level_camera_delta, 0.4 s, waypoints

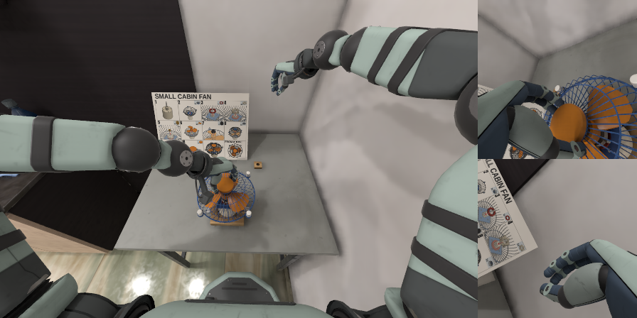R 126 242 516, -10 96 26, -40 -28 87, 6, tips 12 30 104, 20 48 105, 6 48 105, -8 34 55. L -41 402 258, 4 100 -3, -70 0 -72, 50, tips 13 -6 104, 20 -69 105, 5 -69 106, -8 -36 47. Base. Camera 588, 0 75 66, 100 0 0

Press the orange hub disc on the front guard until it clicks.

R500500500500500500501t500501500i500499500m501500500r500500500 L501494500500500500502t500500500i500499500m500499500r500502504 B500500500
